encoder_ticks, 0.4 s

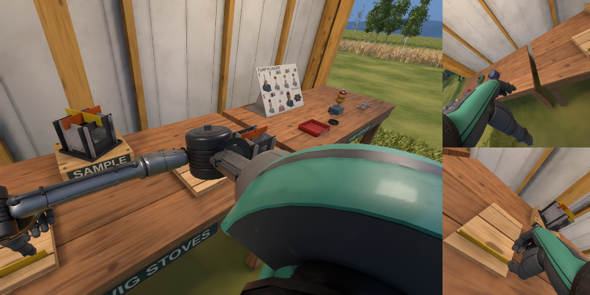R joints 75 37 -82 108 33 -90 88, 529 -103 84, 6 -3 -100, 94 -32 7, 23, tips 15 28 124, 21 66 125, 4 67 126, -12 67 121, -28 69 109. L joints 1 72 51 118 82 -105 14, 360 445 341, 0 0 -100, -100 -1 0, 96, tips 15 12 123, 21 -106 124, 4 -106 125, -13 -107 122, -28 -104 102. Torso joints 281. Base. Head -59 30. Camera 86 -77 507, 40 -74 -54, -85 -52 7
2906,2474,1120,3280,2427,1022,3044,23,15,28,124,21,66,125,4,67,126,-12,67,121,-28,69,109,2064,2872,2634,3386,2982,858,2209,96,15,12,123,21,-106,124,4,-106,125,-13,-107,122,-28,-104,102,281,0,0,2048,1378,2390

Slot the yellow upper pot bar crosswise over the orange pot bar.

2907,2383,1110,3204,2411,1014,3062,23,15,28,124,21,66,125,4,67,126,-12,67,121,-28,69,109,2064,2871,2634,3386,2982,858,2210,96,15,12,123,21,-106,124,4,-106,125,-13,-107,122,-28,-104,102,281,0,0,2048,1378,2390
